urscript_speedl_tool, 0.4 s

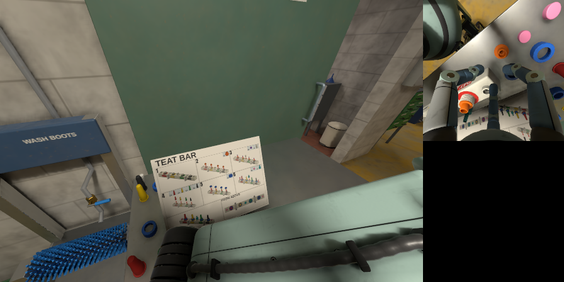R -31 482 57, 1 100 1, -72 0 70, 40, tips 0 -28 147, 24 14 146, -24 14 147. Base. Camera 574, 0 56 83, 100 0 0

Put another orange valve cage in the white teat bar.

speedl(in_tool([0.076, 0.008, 0.068, 0.00, 0.00, 0.00]), a=5)
rq_move(183)
set_thumb([0.000, 0.000, 0.000])
set_index([0.000, 0.000, 0.000])
set_middle([0.000, 0.000, 0.000])
set_base([0.000, 0.000, 0.000])
